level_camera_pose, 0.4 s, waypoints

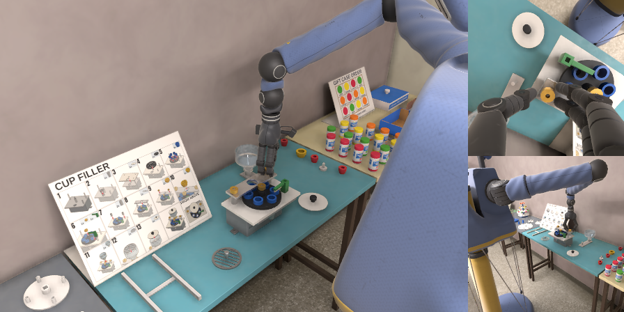R 112 789 1232, 0 100 0, -34 0 -94, 32, tips 0 -28 177, 15 26 178, -15 26 178. Base. Camera 961, -1 52 86, 100 1 0
R528697558500600500466500406032t500500500i500500500m500500500 B500500500

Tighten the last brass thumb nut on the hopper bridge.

R527697558501600500540500408032
